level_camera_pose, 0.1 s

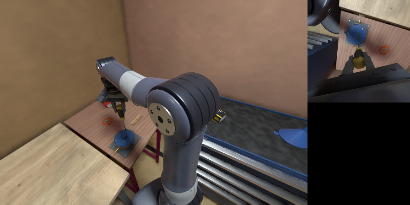R -172 380 399, 0 100 2, -100 0 -2, 31. Base. Camera 612, 0 64 77, 100 0 0
R457595350500600502400500498031 B500500500

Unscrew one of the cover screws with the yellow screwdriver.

R457595350499600501400500498021
